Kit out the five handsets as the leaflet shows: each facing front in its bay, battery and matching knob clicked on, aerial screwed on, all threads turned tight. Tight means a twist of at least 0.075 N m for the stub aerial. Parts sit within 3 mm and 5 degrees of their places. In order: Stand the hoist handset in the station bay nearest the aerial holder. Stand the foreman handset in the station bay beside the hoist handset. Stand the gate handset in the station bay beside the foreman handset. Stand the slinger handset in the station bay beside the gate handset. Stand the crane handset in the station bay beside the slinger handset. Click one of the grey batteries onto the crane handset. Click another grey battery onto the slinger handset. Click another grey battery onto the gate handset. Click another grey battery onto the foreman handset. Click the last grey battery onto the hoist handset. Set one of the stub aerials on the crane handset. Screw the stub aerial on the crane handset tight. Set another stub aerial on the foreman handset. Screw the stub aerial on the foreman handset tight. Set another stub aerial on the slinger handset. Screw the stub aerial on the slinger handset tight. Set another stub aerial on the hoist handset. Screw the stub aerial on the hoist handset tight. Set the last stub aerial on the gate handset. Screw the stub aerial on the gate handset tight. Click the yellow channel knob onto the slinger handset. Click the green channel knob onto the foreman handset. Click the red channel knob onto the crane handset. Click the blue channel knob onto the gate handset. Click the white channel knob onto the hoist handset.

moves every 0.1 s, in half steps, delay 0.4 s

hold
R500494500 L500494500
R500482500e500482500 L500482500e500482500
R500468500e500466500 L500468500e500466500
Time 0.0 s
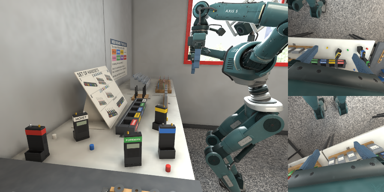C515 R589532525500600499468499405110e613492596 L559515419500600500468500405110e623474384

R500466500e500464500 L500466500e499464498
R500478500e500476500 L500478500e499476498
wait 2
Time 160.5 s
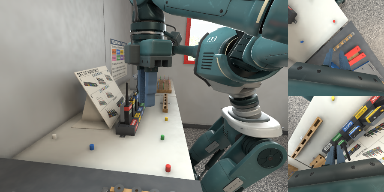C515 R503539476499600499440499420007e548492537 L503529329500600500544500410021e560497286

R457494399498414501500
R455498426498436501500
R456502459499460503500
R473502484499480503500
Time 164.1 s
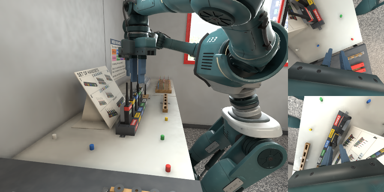C515 R487524435500600500414500448022e523482501 L495524374500600499572499430024e527478307

R500534623500488500500 L481504624502472499500e466482615
R501542621500488500500 L481508619500474500500
R501546621502488499500 L481512610501476502500
R501548621502490499500 L485522582501482502500
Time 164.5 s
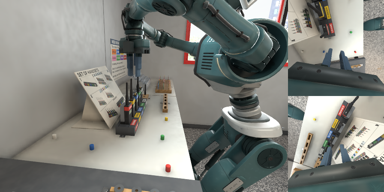C515 R487517455500600499417500444026e530481514 L491523401500600499584499446024e513472330

R501548621500490500500 L491526551503490501500
R502550618500490500500 L494518525503496501500
R502552618502490499500
R502552618502488499500
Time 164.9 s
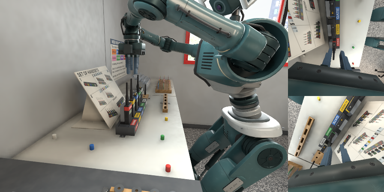C515 R487526482500600499423499436026e542488531 L487524427500600498593499464024e507470356

R501552616500488500500e542516524
R500554617501490502500e533512518
R501554616501490502500
R502554614502490499500
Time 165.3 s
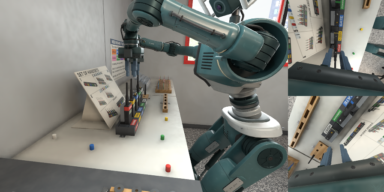C515 R487537509500600499428499430026e554495541 L485528434500600499595500469024e506472362

R501552606502490499500
R501544577501492502500
R500532548501496502500
R499516522
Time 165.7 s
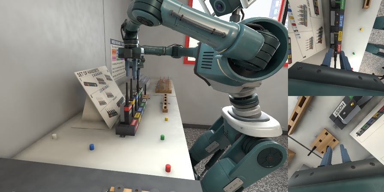C515 R487549535500600499434499425026e562498546 L485528433500600499595500469024e505472362

R498506505
hold
hold
hold
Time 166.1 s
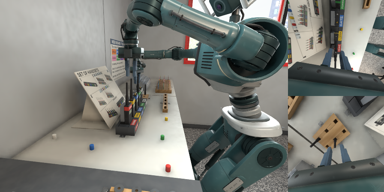C515 R488559553500600499438499421026e563501546 L485528434499600499595500469024e505472362

hold
R500532500 L500532500
R499564498 L501562502
R499570498500498500500 L501568502
R500556500 L502556499
